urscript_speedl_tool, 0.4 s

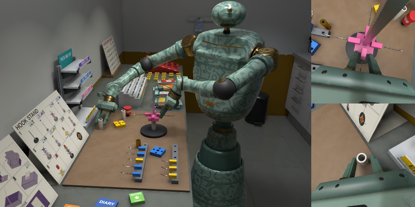R -305 695 1411, -27 71 -65, -92 0 39, 40. L 34 632 1375, -50 87 4, 9 0 100, 30. Base. Camera 1549, 0 38 92, 100 0 0

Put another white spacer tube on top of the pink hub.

speedl(in_tool([-0.001, -0.001, -0.001, 0.00, 0.00, 0.00]), a=5) # right
rq_move(255) # right
speedl(in_tool([0.001, 0.000, 0.001, 0.00, 0.00, 0.00]), a=5) # left
rq_move(99) # left
set_base([0.000, 0.000, 0.000])
